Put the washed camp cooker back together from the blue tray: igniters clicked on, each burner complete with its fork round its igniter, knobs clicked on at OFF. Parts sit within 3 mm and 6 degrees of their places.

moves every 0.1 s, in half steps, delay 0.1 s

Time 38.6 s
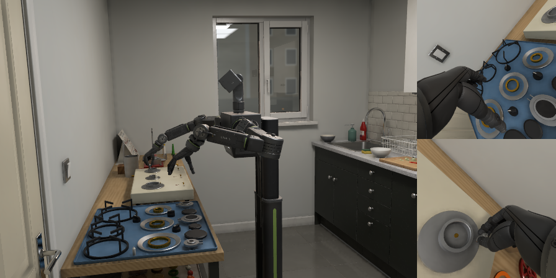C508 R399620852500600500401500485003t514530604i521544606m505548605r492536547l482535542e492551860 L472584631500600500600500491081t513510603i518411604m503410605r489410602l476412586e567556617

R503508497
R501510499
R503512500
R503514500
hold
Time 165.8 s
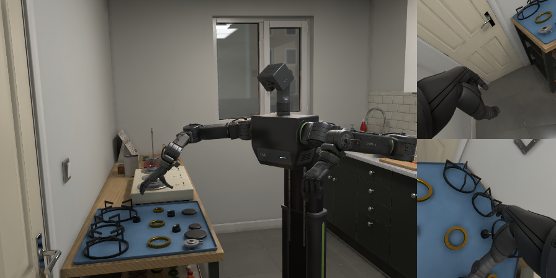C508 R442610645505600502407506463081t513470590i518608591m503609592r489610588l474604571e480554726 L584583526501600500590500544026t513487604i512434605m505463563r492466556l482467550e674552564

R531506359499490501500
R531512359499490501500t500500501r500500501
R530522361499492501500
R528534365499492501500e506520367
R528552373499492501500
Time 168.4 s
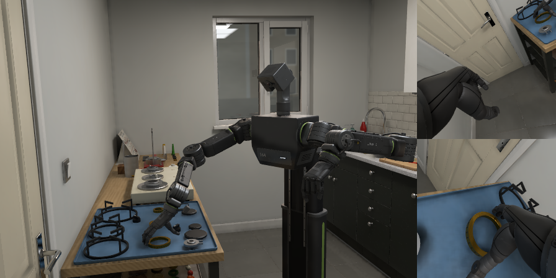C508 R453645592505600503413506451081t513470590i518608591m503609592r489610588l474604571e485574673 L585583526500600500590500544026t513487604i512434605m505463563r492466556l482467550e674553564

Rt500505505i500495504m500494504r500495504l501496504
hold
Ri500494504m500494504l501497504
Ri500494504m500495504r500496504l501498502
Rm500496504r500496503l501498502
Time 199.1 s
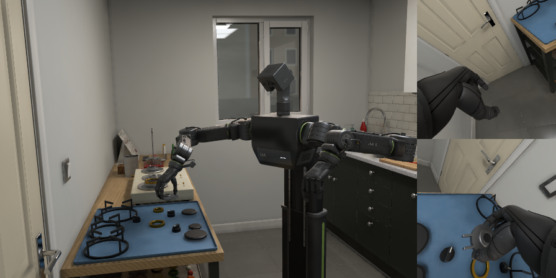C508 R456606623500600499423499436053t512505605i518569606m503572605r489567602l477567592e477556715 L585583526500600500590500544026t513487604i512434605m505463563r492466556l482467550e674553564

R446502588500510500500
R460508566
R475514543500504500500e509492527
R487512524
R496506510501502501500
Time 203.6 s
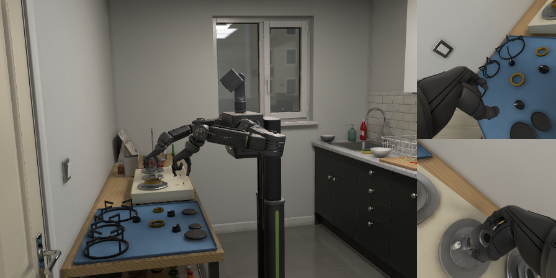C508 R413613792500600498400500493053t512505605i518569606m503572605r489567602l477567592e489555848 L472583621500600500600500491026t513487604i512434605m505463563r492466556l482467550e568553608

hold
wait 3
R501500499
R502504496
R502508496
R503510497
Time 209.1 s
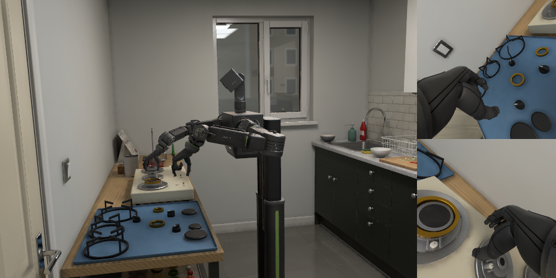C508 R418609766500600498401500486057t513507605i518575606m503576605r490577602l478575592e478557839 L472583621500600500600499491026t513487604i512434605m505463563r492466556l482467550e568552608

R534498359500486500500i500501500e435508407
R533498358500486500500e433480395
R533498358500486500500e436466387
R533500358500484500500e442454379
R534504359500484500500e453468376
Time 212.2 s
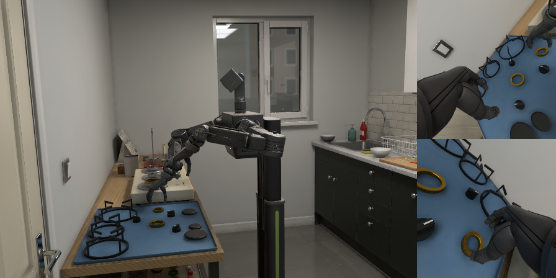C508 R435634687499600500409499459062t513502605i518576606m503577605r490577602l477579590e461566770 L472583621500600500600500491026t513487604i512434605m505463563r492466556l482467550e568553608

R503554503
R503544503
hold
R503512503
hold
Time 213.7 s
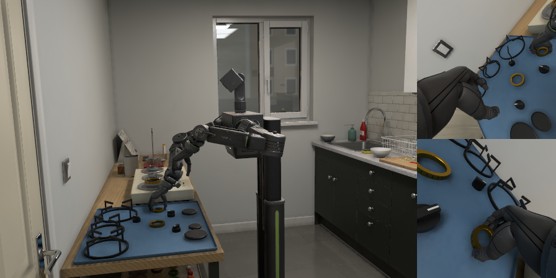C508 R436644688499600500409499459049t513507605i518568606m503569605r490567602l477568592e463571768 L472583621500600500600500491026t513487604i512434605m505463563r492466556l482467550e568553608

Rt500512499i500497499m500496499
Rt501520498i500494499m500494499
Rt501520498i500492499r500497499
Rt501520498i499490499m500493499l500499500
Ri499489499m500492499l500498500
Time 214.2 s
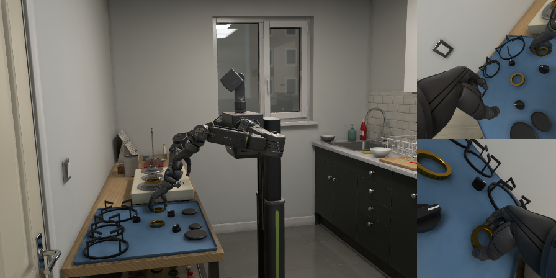C508 R436644688499600500409499459047t513508604i518567605m503569605r490564602l477565592e463571768 L472583621500600500600500491026t513487604i512434605m505463563r492466556l482467550e568553608

hold
Rt500519497
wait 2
R503482503
R501460504
R498428510
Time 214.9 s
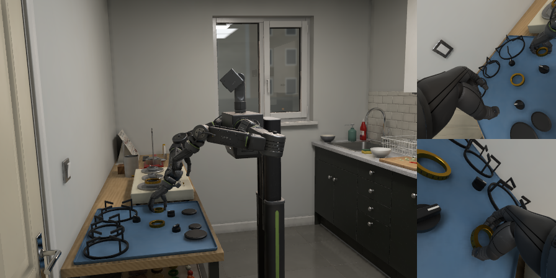C508 R436644688499600500409499459046t513508605i517567605m503568605r489563602l477563592e463571768 L472583621500600500600500491026t513487604i512434605m505463563r492466556l482467550e568553608

R498404521e478444532
R492392544e475434552
R487392568t499520497m501493499e474426572
R483404592
R478418610
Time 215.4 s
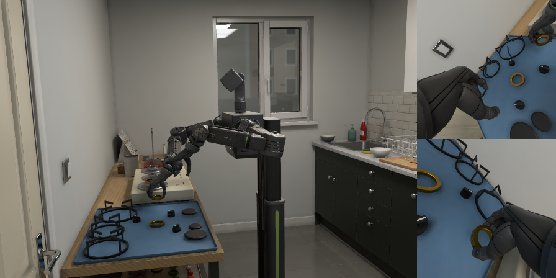C508 R434627693499600499409499459046t513508605i517567605m503568605r489563602l477563592e459560776 L472583621500600500600500491026t513487604i512434605m505463563r492466556l482467550e568553608

R476436623
R475450630e507460620
R476464634e517468622
R475472635e526472619
R475482638e534476620
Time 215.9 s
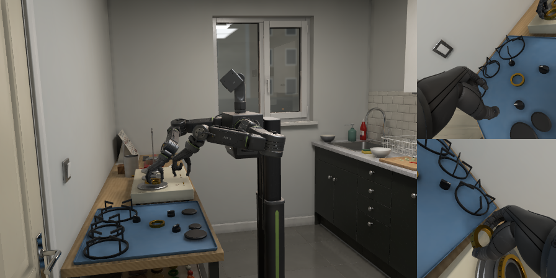C508 R429614716499600499409499459047t513508604i518567605m503568605r489563602l477563592e458551800 L472583621500600500600500491026t513487604i512434605m505463563r492466556l482467550e568553608

R473486639
R473490639
R475494638
R473496637
R473498637e562492590
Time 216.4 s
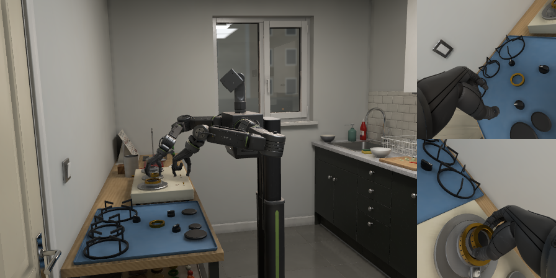C508 R423611744499600499409499459047t513508604i518567605m503568605r489563602l477563592e467547825 L472583621500600500600500491026t513487604i512434605m505463563r492466556l482467550e568553608

R473500637e563492581
R473500637e565490573 Le496494498
R475500635
R475498632
R478500618
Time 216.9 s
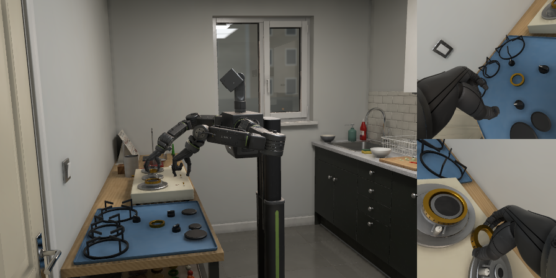C508 R417611772499600499409499459047t513508604i518567605m503568605r489563602l477563592e480546842 L472583621500600500600500491026t513487604i512434605m505463563r492466556l482467550e568552608

R481502599
R487510573
R492514549
R497512525
hold
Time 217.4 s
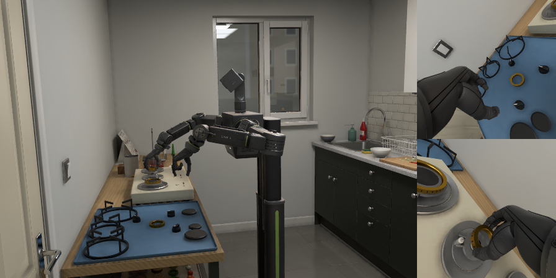C508 R413613791499600499409499459047t513508604i518567605m503568605r489563602l477563592e489547849 L472583622500600500600500491026t513487604i512434605m505463563r492466556l482467550e568552608

hold
Rt498520497
hold
hold
hold
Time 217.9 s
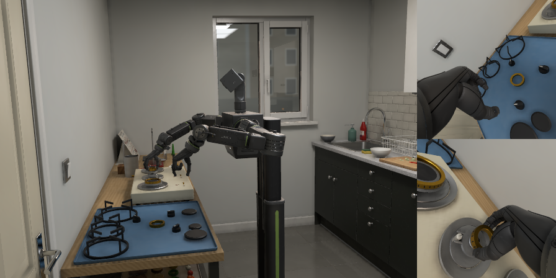C508 R413614793499600500409499459046t512508604i518567605m503569605r489564602l477563592e489547849 L472583621500600500600500491026t513487604i512434605m505463563r492466556l482467550e568552608

hold
R503498497t501520497
hold
hold
hold
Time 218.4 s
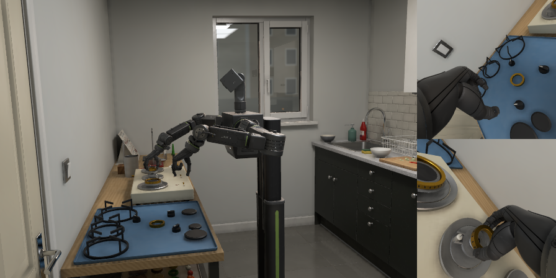C508 R413614792499600500409499459047t512508604i518567605m503569605r489564602l477563592e489547849 L472583621500600500600500491026t513487604i512434605m505463563r492466556l482467550e568552608

hold
R503500500499500499500
R503504500497500497500
R501508499496500496500
R501512499
R503512500
R503512500
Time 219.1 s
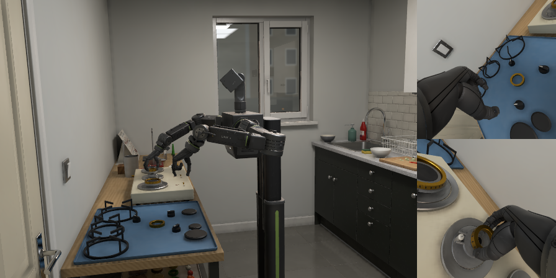C508 R413615792501600498409500459047t512508604i518567605m503569605r489564602l477563592e488548849 L472583621500600500600500491026t513487604i512434605m505463563r492466556l482467550e568552608

R503512500
R503512500
R503514500
R501514501t502520497r501498500
R501514501
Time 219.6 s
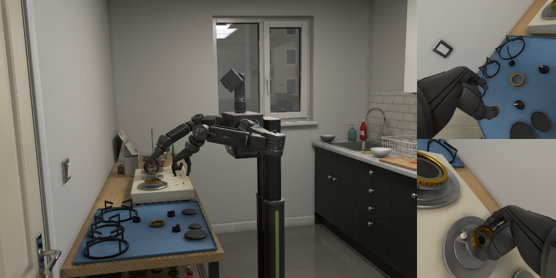C508 R413618792501600498409500459047t512508604i518567605m503569605r489564602l477563592e488549848 L472583621500600500600500491026t513487604i512434605m505463563r492466556l482467550e568552608

R501512501
R503510500
hold
hold
R503504500499500499500
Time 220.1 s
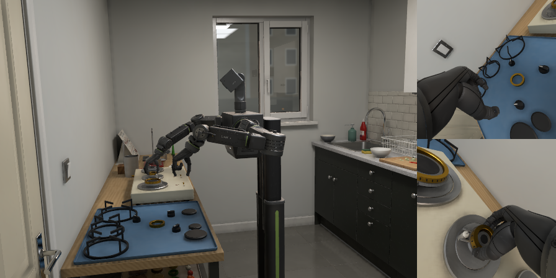C508 R413620792501600498409500459046t513508604i518567606m503568605r490564602l477563592e487549848 L472583621500600500600500491026t513487604i512434605m505463563r492466556l482467550e568552608

hold
hold
R501498501500500500500
hold
hold
hold
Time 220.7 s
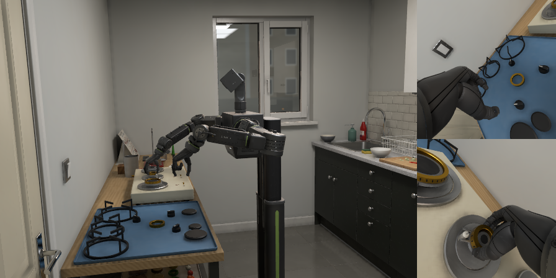C508 R413620792501600497409500459046t513508604i518567606m503568605r490564602l477563592e488549848 L472583621500600500600500491026t513487604i512434605m505463563r492466556l482467550e568552608

hold
Rt499520497
R503500500t499510499i500495499m500496499r500499500
Rt501500500i500499500m500499500r500499500
Rt500499500i500501500m500501500r500501500l500501500
Rt500499500i500502500m500502500r500502500l500502500
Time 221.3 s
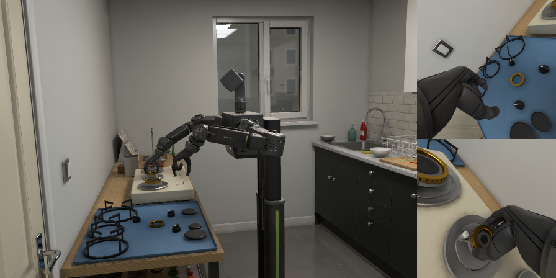C508 R413620792501600497409500459048t513507604i518567605m503569605r490564602l477563592e488549848 L472583621500600500600500491026t513487604i512434605m505463563r492466556l482467550e568552608

Rt500499500i500503500m500503500r500503500l500503500
R500498500t500498500i500503500m500503500r500504500l500504500
R500494500t500494500i500508500m500507500r500512500l500512500
R501486501t500496500l500512499
R503470500t499498500m500504500
R503448500l500503499
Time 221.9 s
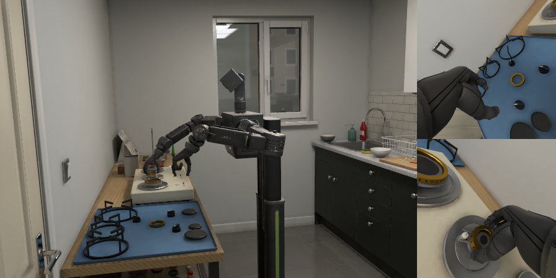C508 R413619792501600497409500459061t513502604i518575606m503576605r490575602l477575592e487549848 L472583621500600500600500491026t513487604i512434605m505463563r492466556l482467550e568552608

R505434479500498500500t499495500i500506500m500505500r500506500l499506498
R510432441501496499500t500490499i500508500m500511500r500511500l499509496
R516446401501494499500t500485497i500515497m500516498r500513498l500510495
R521466375501492499500t500483494i500516493m500517494r500516495l500512493e443486452
R523484362501492499500t501482491i500518490m500516492r500518491l499516487e433484439
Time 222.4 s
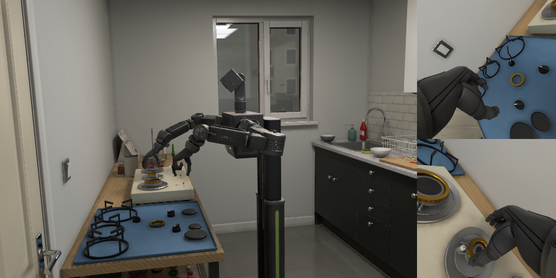C508 R414608784501600498409500458081t513493604i518585605m503587605r490587602l477585588e486546847 L473583622500600500600500491026t513487604i512434605m505463563r492466556l482467550e568552608

R523492356501490499500t499485491i500515490m500514491r500513493l499513490
R524496355503490500500r500510493
R526498356503488500500t500496497l499504496
R526500356501490499500l499503497
R523500356501490499500t501500499e436500393
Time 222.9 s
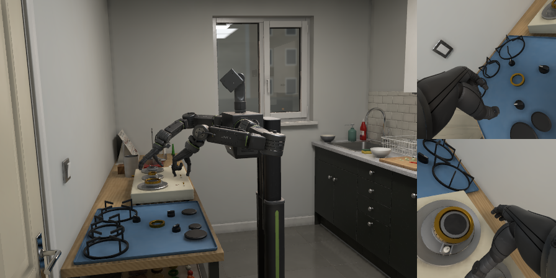C508 R418606755502600500412502452081t512473594i518605593m503606595r490606592l476600575e472545832 L472583621501600500600499491026t513487604i512434605m505463563r492466556l482467550e568552608

R524506358501490499500t500505503i500495504m500494504r500494505l501495505e441502387
R523516359500490500500t500511507i500489508m500489508r500488508l501489510e449510383
R522530373500490500500i500488508m500488508r500488508l501489509e460520389
R519546396500492500500t500508505i500487508m500488507r500487507l500489508e471530403
R514552428t500495497i500507495m500509493r500509493l499509492e482532426
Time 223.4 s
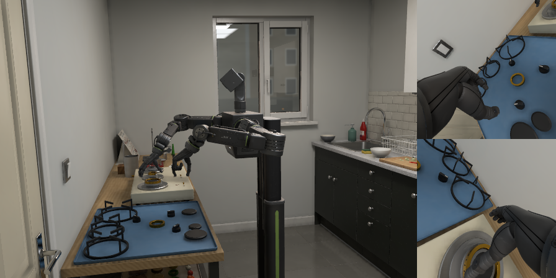C508 R423609726504600502416504446081t513481599i518597600m503597601r490597598l476593582e460546810 L472584621501600500600499491026t513487604i512434605m505463563r492466556l482467550e568552608

R509550461t499490493i500512492
R506536483499498501500i500511491
Rt500494496l500504496
Rr500502499
R501502501t501499499l500501499
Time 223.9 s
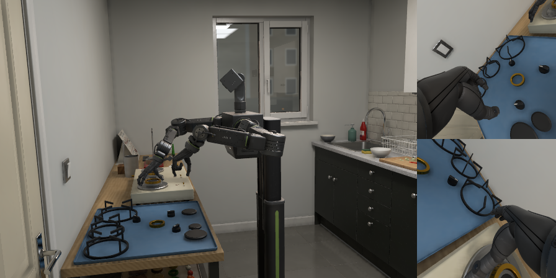C508 R424618716504600502417504444081t512474594i518604595m503606595r490606591l475602574e458551800 L472583621500600500600500491026t513487604i512434605m505463563r492466556l482467550e568552608

hold
hold
hold
hold
R503498506
hold
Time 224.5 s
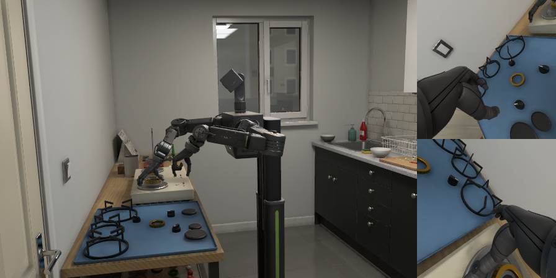C508 R424618716503600502417504444081t513472593i518605593m503606594r490607591l475602573e458551800 L472583621500600500600500491026t513487604i512434605m505463563r492466556l482467550e568552608

R503498506
hold
hold
hold
B499503503
B497510513
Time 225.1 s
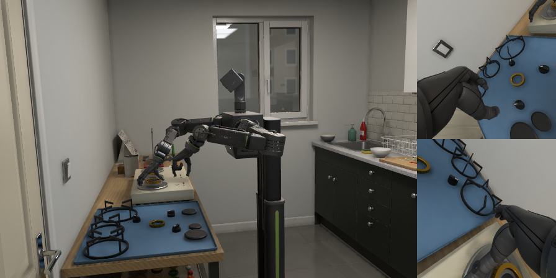C508 R424618716503600502417504444081t513472593i518605593m503606594r490607591l475602573e458551800 L472583621500600500600500491026t513487604i512434605m505463563r492466556l482467550e568552608

B494522528
R506498494 B490533543
B487543555
B484550565
B482554571
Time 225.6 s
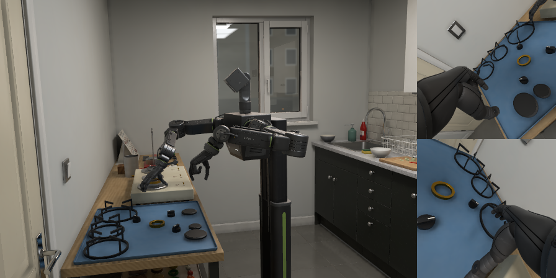C508 R436618684503600502426504433081t513472593i518605593m503606594r490607591l475602573e458551776 L497583596501600500600499505026t513487604i512434605m505463563r492466556l482467550e590552598

B481556574
B481556574
B482554571
B484548564
B487541553
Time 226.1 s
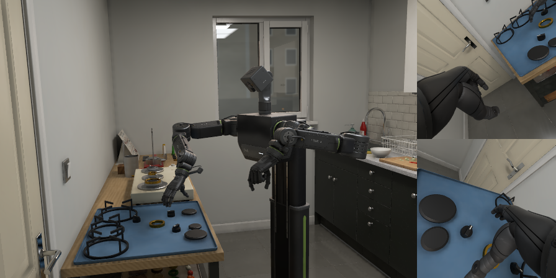C508 R471618627502600503446504416081t513472593i518605593m503606594r490607591l475602573e467551723 L553584558500600500595500531026t513487604i512434605m505463563r492466556l482467550e641552585

B491532541
B494521527
B497509513
hold
hold
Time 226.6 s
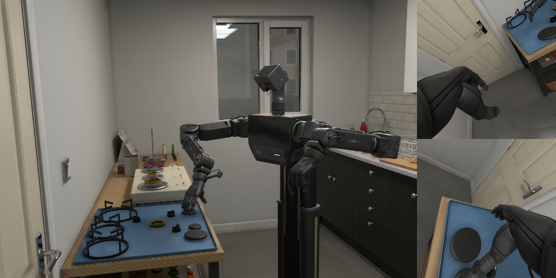C508 R489618607502600504456504410081t513472593i518605593m503606594r490607591l475602573e477551697 L578584547500600500591500542026t513487604i512434605m505463563r492466556l482467550e667552583

hold
hold
hold
hold
hold
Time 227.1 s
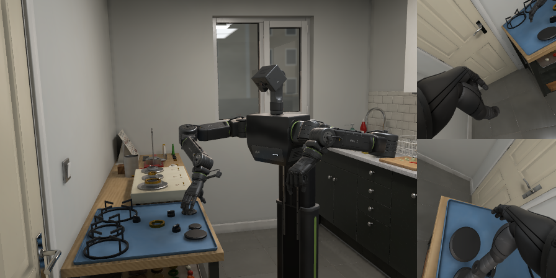C508 R489618607502600503456504410081t513472593i518605593m503606594r490607591l475602573e477551697 L578584548500600500591500541026t513487604i512434605m505463563r492466556l482467550e667552583

hold
hold
hold
hold
R501514501
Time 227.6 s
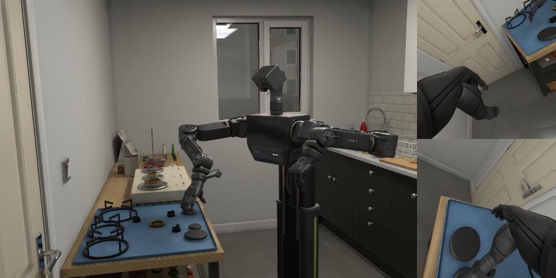C508 R489618607502600503456504410081t513472593i518605593m503606594r490607591l475602573e477551697 L577583548500600500591500541026t513487604i512434605m505463563r492466556l482467550e667552583

R499532501
R497556503500498500500
R497566503
R500564503
R500550503
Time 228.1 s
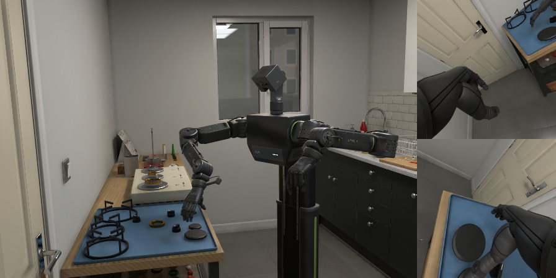C508 R488627607502600504456504410081t513472593i518605593m503606594r490607591l475602573e478556696 L577583548500600500591500541026t513487604i512434605m505463563r492466556l482467550e667552583

hold
R501514504
hold
hold
hold
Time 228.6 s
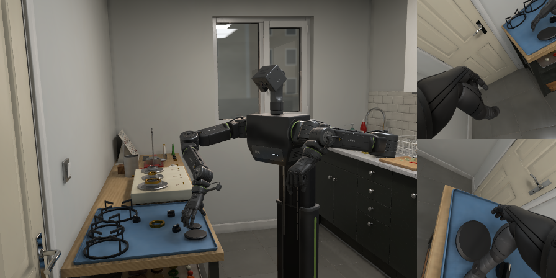C508 R488632607502600504457504410081t513472593i518605593m503606594r490607591l475602573e478560695 L577583548500600500591500541026t513487604i512434605m505463563r492466556l482467550e667552583

hold
R500512503
R499528501e506512492
R499548501e510524487
R499560501e513532485
R500556503
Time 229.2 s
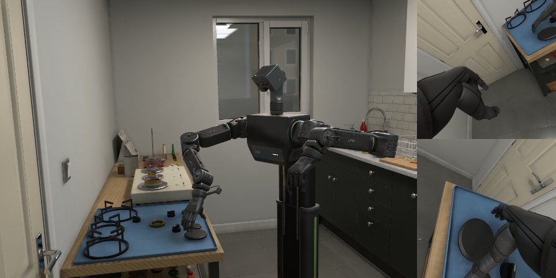C508 R488637607502600504457504410081t513472593i518605593m503606594r490607591l475602573e479562695 L577583548500600500591500541026t513487604i512434605m505463563r492466556l482467550e667552583

R501546504
R501526504499500501500
hold
hold
Rt500502502i500499501m500498502r500497502l501497503
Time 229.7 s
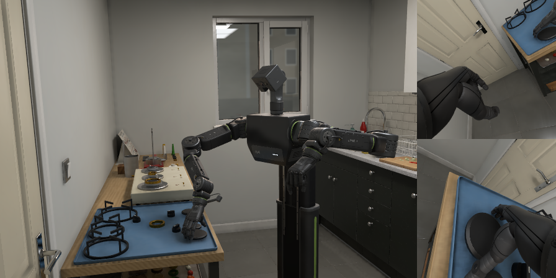C508 R488645607502600503457504410081t513472593i518605593m503606594r490607591l475602573e481567693 L577583548500600500591500541026t513487604i512434605m505463563r492466556l482467550e667552583

Rt500505504i500497503m500496504r500495504l501495505
Rt500505503m500495504
Rt500504502i500496503m500495503r500496503l500496504
Rt500502501i500495503m500494503r500495503l500496504
Ri500495503m500495503r500495503l500496504
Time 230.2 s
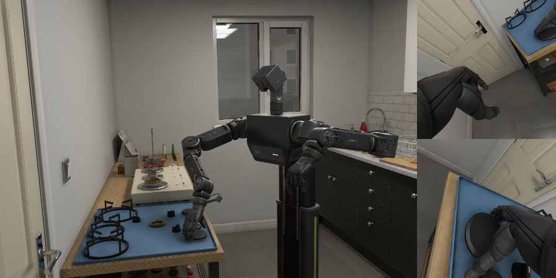C508 R488645607502600503457504410081t513478596i518602596m503601599r490601595l476597579e481567693 L577583548500600500591500541026t513487604i512434605m505463563r492466556l482467550e667552583

Rt500501501i500496503m501500500r500495503l500495504
Rt500503502i500496503m500502499r500496503l500496503
Rt500504503i500496503r500496503l500493505
Rt500504502i500499500r500496503l500494504
Rt500504502r500494503
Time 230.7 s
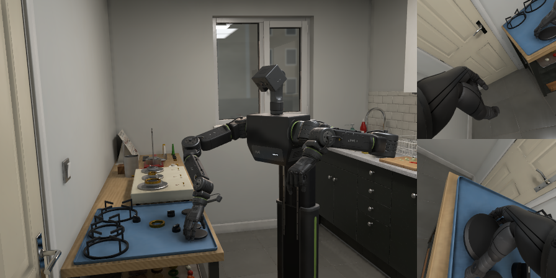C508 R488645607502600503457504410081t513481599i518596600m503601599r490595600l476589585e481567693 L577583548500600500591500541026t513487604i512434605m505463563r492466556l482467550e667552583

Rr500494502l500497502
Rt500503502r500498500l500496502
Rt500503502i500502499
Rt500504502l500497502
Rt500505502r500501500
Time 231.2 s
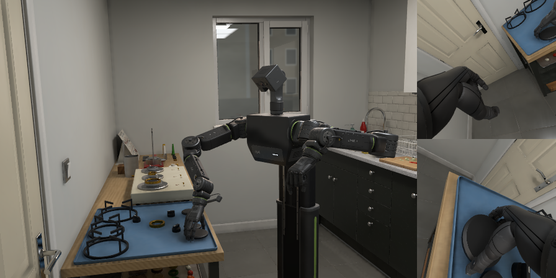C508 R488645607502600503457504410081t513486602i518597599m503601599r490591601l476583588e481567693 L577583548500600500591500541026t513487604i512434605m505463563r492466556l482467550e667552583

Rt500505502r500501500l501500500
Ri500499501m500498501r500503499l500507496
Rt500516503i499493503m500495501l500511494
Rt500527503i499487504m500492502
Rt501530502i499487504m500492502r500499500
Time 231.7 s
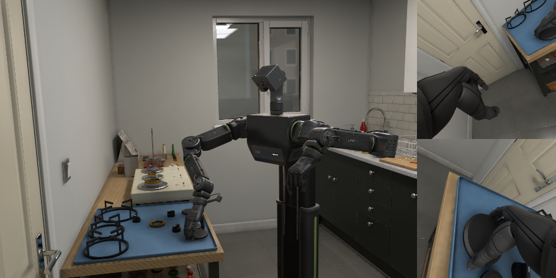C508 R488645607502600503456504410081t513493604i518596600m503598600r489594600l477589585e481567693 L577583548500600500591500541026t513487604i512434605m505463563r492466556l482467550e667552583

Ri500486504r500494502l500501499
Rr500492502
Rt500525502r501493502
hold
Ri499486504r501495502
hold
R500492503
R500478503
R498456504t499526501r501496501
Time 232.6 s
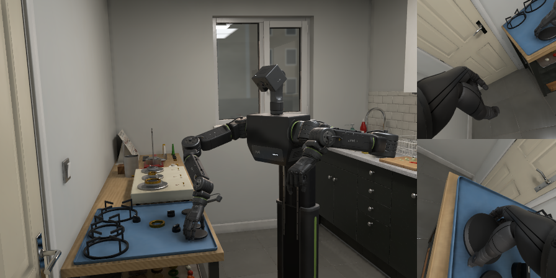C508 R488644607502600503457504410081t513494604i518596600m503597600r489594600l477591583e481567693 L577583548500600500591500541026t513487604i512434605m505463563r492466556l482467550e667552583

R498430507500502500500
R494406520500506500500e480446522
R484392541500508500500e474434542
R470390564500510500500r501494502e470430564
R460398588500512500500e470434593
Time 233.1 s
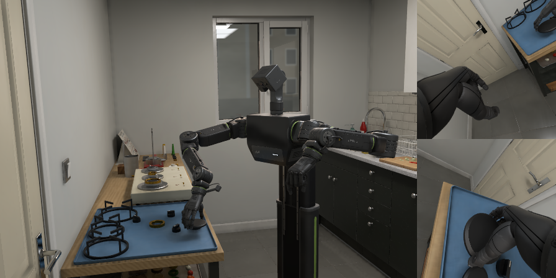C508 R487631609502600503454504411081t513495604i518596600m503597600r489594600l477591583e478559698 L577584548500600500591500541026t513487604i512434605m505463563r492466556l482467550e667552583

R453414607500514500500e475448610
R445432619500514500500t498526501r501495501e482456623
R442448628500516500500e492468627
R441460632500516500500e500476633
R439470633501518499500e510484635
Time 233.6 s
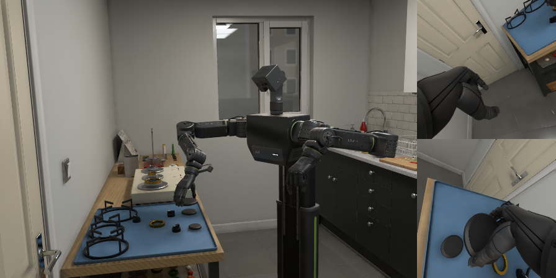C508 R477615630501600503446503416081t512495604i518595600m503597600r489594600l477591583e473548720 L577583548500600500591500541026t513487604i512434605m505463563r492466556l482467550e667552583

R438478635501518499500e521488632 Le497494497
R438486637501518499500e531492628
R438492637500518500500e540498628
R438494637500518500500t500525501r501494502e548502620
R438496637500518500500
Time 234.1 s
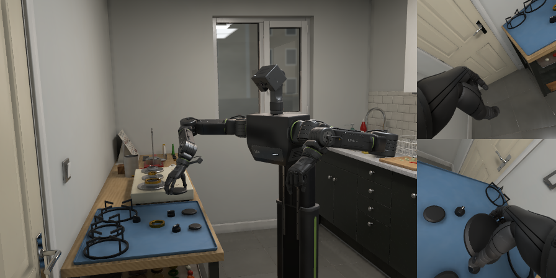C508 R464610656502600502436503423081t512495604i518595600m503597600r489594600l477591583e477546747 L577583548500600500591500541026t513487604i512434605m505463563r492466556l482467550e667552583

R439498636503518500500
R439498636503518500500
R439498633501518501500
R438498635500518500500
R438498635500518500500
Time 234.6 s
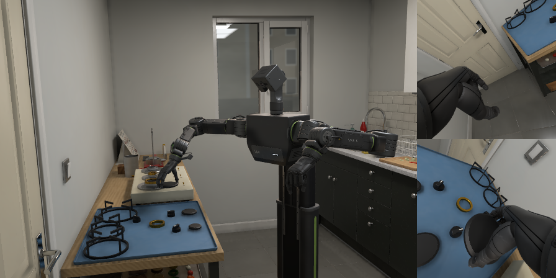C508 R451610684503600502427504432081t512494604i518595600m503597600r489594600l477591583e489548769 L577583548500600500591500541026t513487604i512434605m505463563r492466556l482467550e667552583

R441498635500518500500
R439496633501518501500t501525501i499486504
R439496633501518501500
R439498633503516500500e545506532
R441498632500514500500e536510526
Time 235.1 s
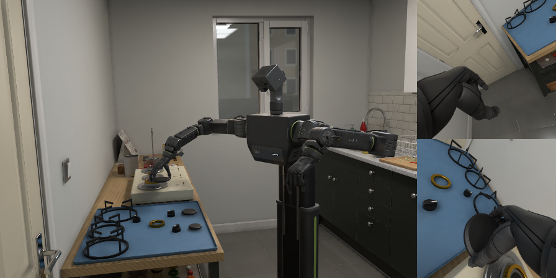C508 R438610711503600502419504441081t513494604i518595600m503597600r489594600l477591583e501549782 L577583548500600500591500541026t513487604i512434605m505463563r492466556l482467550e667552583

R444498623500512500500
R450498612500512500500
R458498595501510501500
R464500581501508501500
R473504562
